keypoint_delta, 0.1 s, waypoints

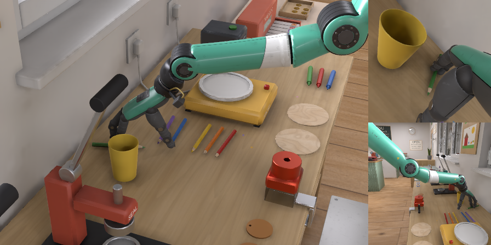R -88 862 1208, 9 99 6, -99 8 9, 119, tips 21 -14 152, 30 130 154, 5 133 154. Camera 887, 1 55 84, 100 -2 0

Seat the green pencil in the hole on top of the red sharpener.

R519505492503498499504502498t500500500i500500500m501498501
